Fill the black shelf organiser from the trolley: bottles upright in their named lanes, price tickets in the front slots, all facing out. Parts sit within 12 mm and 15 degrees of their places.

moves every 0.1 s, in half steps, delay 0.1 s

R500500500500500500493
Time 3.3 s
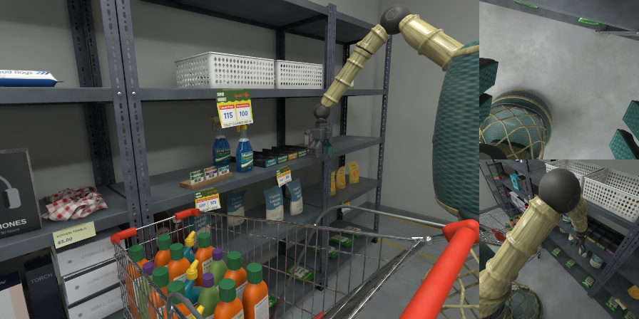C511 R605569597500600500578500562112e669417561

R500490500
R500474498500500500476
R500446498
R500416498500500500472
R500398498
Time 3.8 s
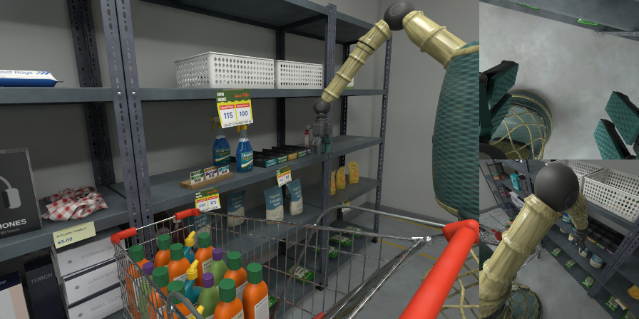C511 R605561598500600500578500562083e672414559

R500394500500500500485
R500414500
R500444500
R498472500
R498490500
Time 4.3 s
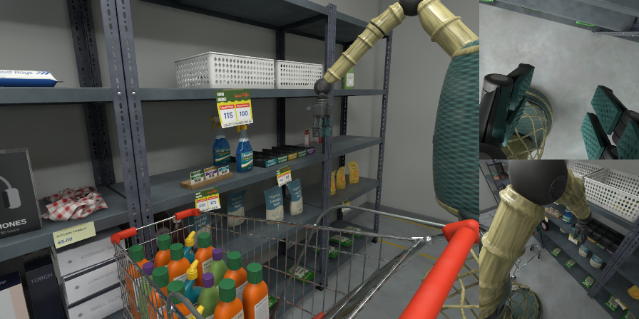C511 R605539597499600500578500562060e682402551

hold
R500500500
hold
B497500501
B489500504
B478500509
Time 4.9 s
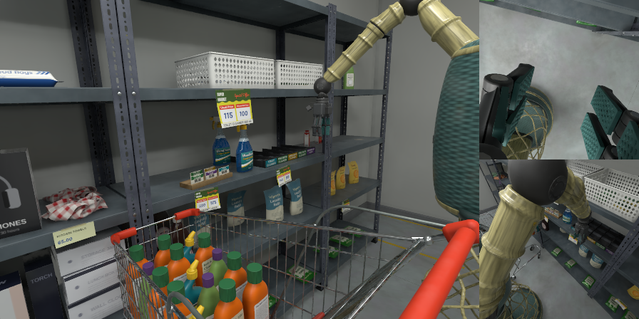C511 R605538597500600500578500562060e683402550

B467500513
B458499516
B450499520
B443499521
R500498498e503502506 B438499522
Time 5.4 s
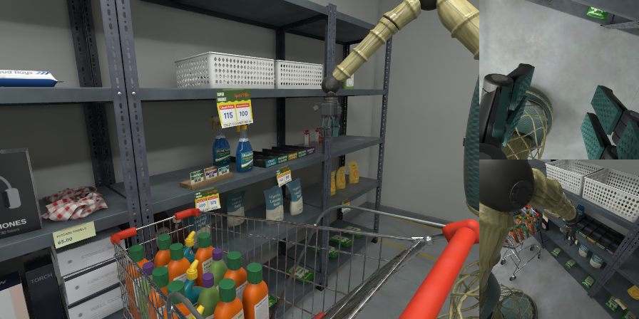C511 R609538574500600500574500567060e689402534

B435499524
B435498524
B437498524
R498502500 B440499521
B445499519
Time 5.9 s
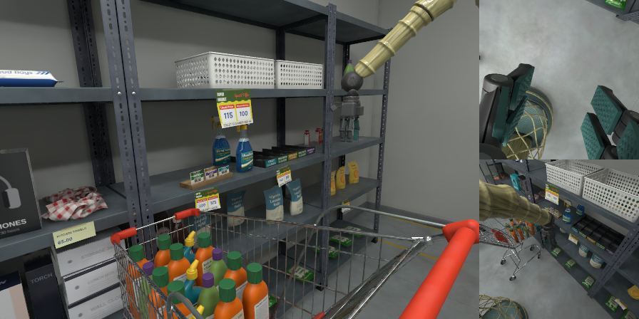C511 R619538538500600500568500573060e703402508

B452499518
R500500502 B461499514
B471500510
B482500506
B493500504
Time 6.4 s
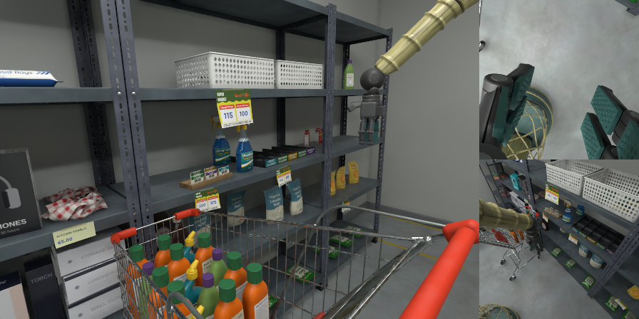C511 R629538518500600500564500577060e714402490

B502500507
B509500517
B516500529
R494502497 B522501540
B528501550
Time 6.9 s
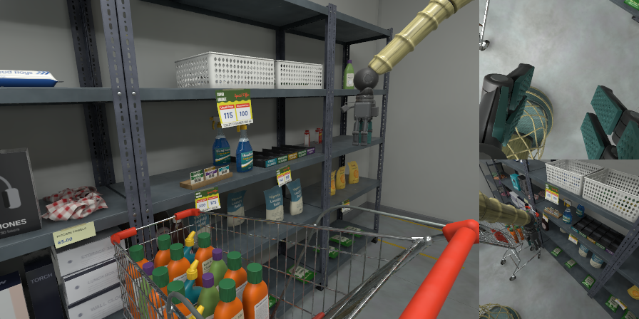C511 R616538512499600500559500581060e707402489

B532501557
B536502564
R500500496 B539502571
B542503574
B542503576
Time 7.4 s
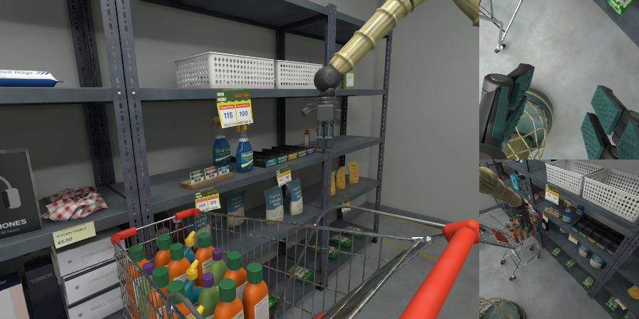C511 R571538486500600500537500593060e667402486

B542503575
B541503573
B540503570
R500498498 B537502564
B532502555
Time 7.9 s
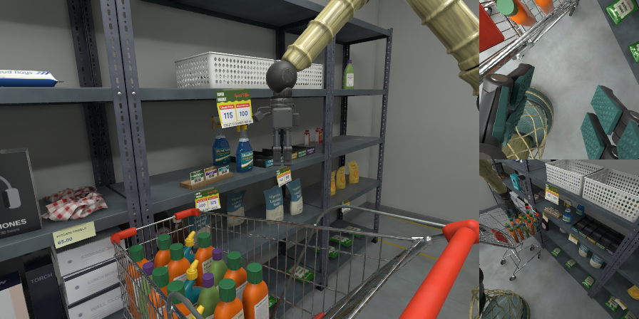C511 R527538443500600500510500600060e619402470

R504498502 B527501549
B522501538
B516501528
R502498502 B509500517
R503498506
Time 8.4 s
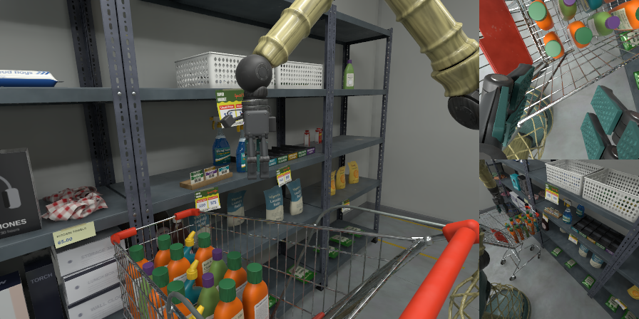C511 R509538415500600500494500600060e593402454

hold
R504496502
hold
hold
hold
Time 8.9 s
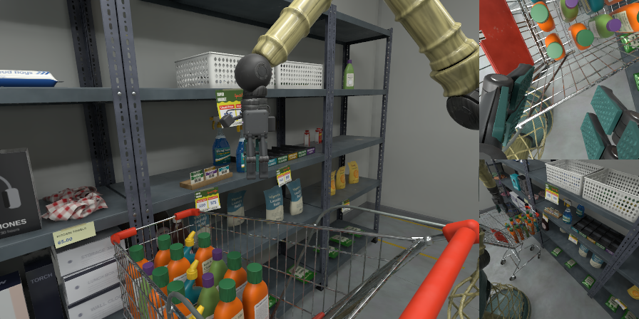C511 R509538416500600500494500600060e592402453

hold
R484498500500508500500
R457498496500516500500
R423500493500530500500
R395498492500542500500
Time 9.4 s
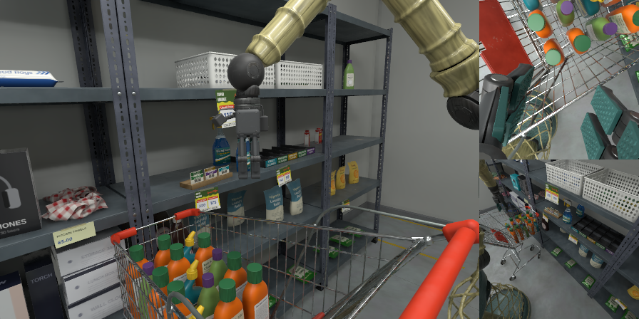C511 R503538415500600500503500600060e590404452

R379496492500548500500
R374496490500552500500
R372496490502552502500e435576454
R372496490502552502500
R375496492500550502500
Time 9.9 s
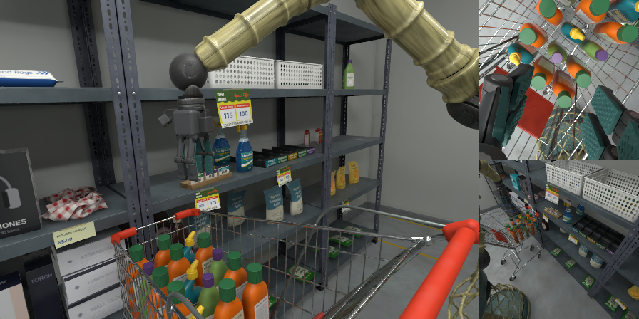C511 R469536413501600500549499587060e574421439

R385496491500546502500
R415498492500534504500
R449498495500522504500
R478496498
R494498501500504502500
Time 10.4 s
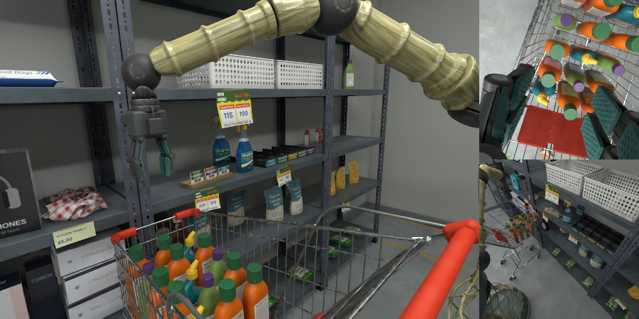C511 R445536411501600500574499567060e559444431

hold
hold
hold
R502504500
R500514500e500514504
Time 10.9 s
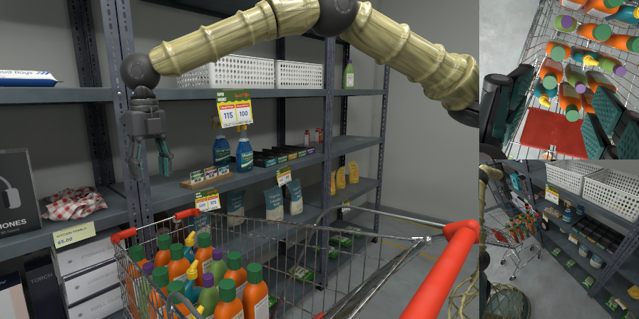C511 R445536411500600500575500566060e559445431

R500526500e500528504
R500536500e500538500
R500542500e500540500
R500546500e498542500
R500544500e498540500
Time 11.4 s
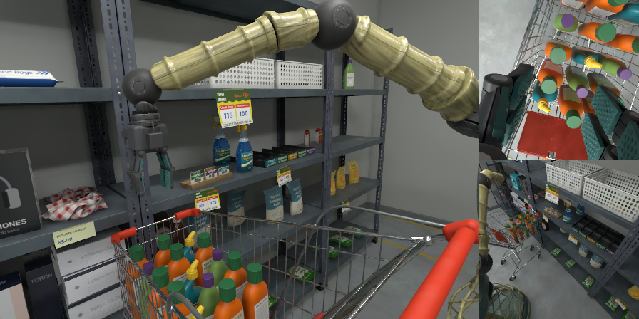C511 R445544411500600500575500566060e559452431

R500538500e500538500
R500538500e502538500
R502536500e502538500
R502540500e500540500
R500540500e500540500
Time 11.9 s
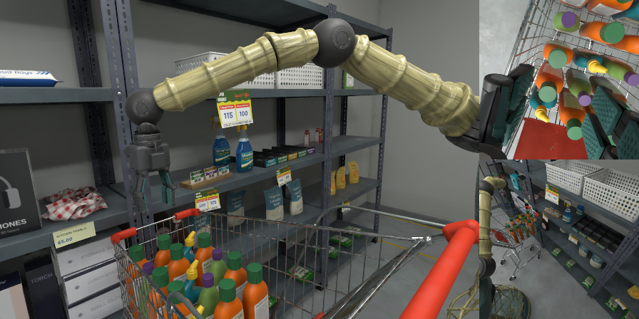C511 R445556411500600500575500566060e558463431

R500536500e500538500
R500536498e500538500
R500536498e500538500
R500536500e500536500
R500534500e502536500
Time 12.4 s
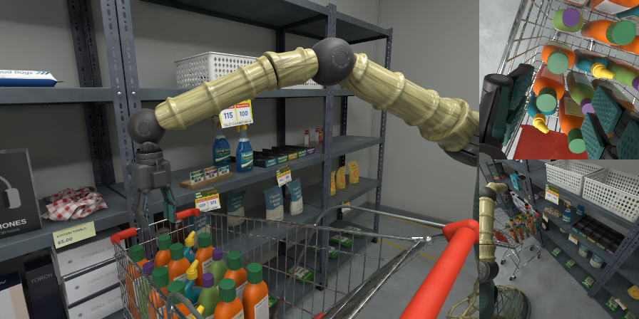C511 R445566411500600500575500566060e558474431

R502536500e502538500
R502540500e500540500
R500540500e500540500
R500538500e500540500
R500540500e500542500
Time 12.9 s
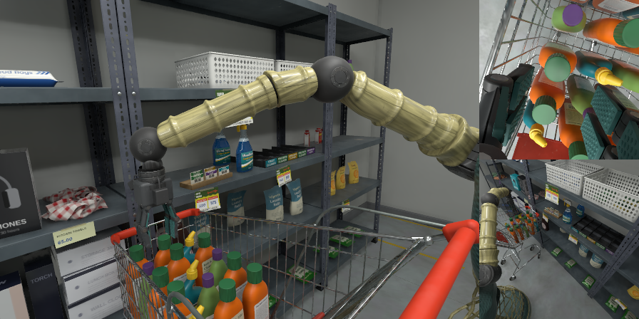C511 R445578411500600500575500566060e558485431

R500540500e500540500
R500534500e500536500
R502524498e502532502
R502512498e502522502
Re500508500
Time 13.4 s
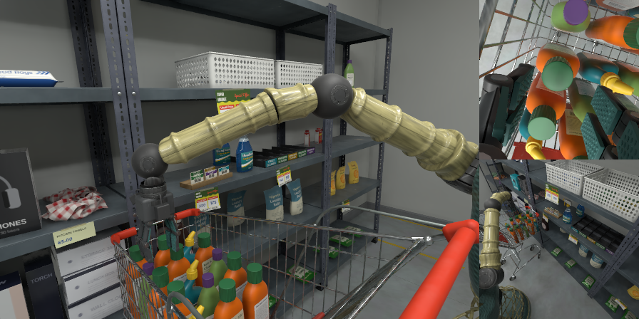C511 R445587411500600500575500566060e559495431

hold
hold
hold
hold
R498514500
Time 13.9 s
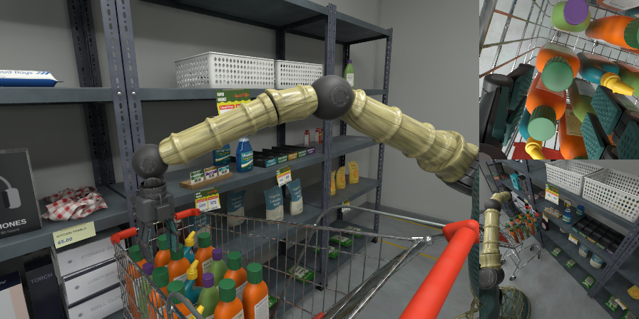C511 R445587411500600500575500566060e559496431

R496530500
R492552503
R490564503
R494566503
R498560500
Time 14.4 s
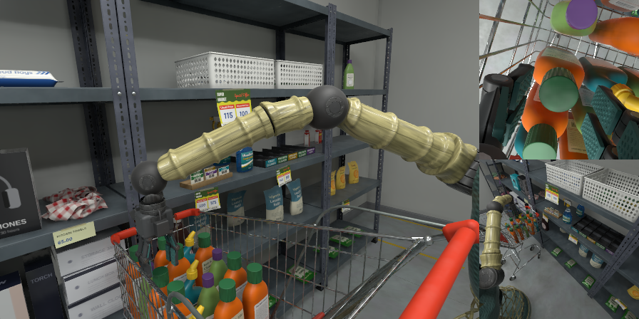C511 R443600411500600500575500566060e556503431

R500546498
R502532498
R502516500
hold
R500500500498498500500
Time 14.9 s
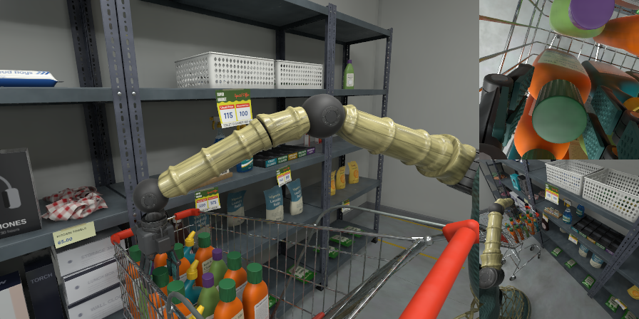C511 R443609411500600500575500566060e554508431

R500500500498498500460
R500500500500500500460
R502500500500500500460
R502500498500500500461
hold
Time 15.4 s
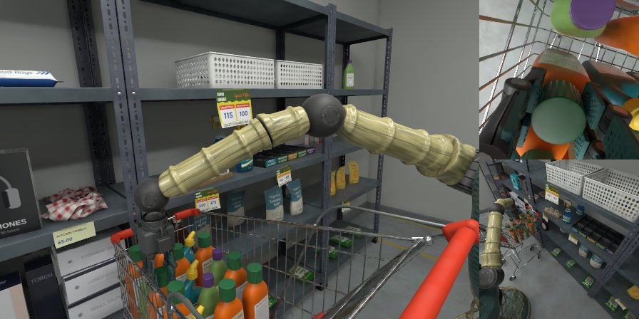C511 R443609411500600499575500567038e554508431

R500500500
hold
hold
hold
R500484500500492500500
R500470500500480500500
